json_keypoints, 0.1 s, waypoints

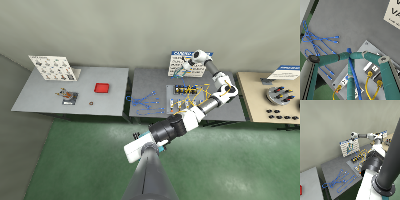R 443 -539 252, 18 45 -88, -38 -79 -48, 1, tips 0 -8 201, 6 4 200, -4 6 200. Base. Head -28 69. Camera 24 -39 1139, 32 -16 -93, -46 -89 -1
{"arm": {"points": [420.6, -591.9, 357.3, 446.8, -530.1, 257.3, 438.6, -546.9, 247.0], "thumb": [0.0, -7.7, 200.9], "index": [5.8, 3.9, 200.0], "middle": [-3.5, 5.5, 200.4]}, "base": [0.0, 0.0, 0.000], "head": [-0.482, 1.200]}

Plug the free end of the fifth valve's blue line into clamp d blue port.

{"arm": {"points": [392.8, -636.0, 383.2, 412.0, -564.5, 285.5, 397.0, -607.0, 264.2], "thumb": [0.0, 16.0, 190.7], "index": [-20.5, -11.7, 186.8], "middle": [21.0, -12.0, 186.8]}, "base": [0.2, -0.6, -0.001], "head": [-0.478, 1.200]}
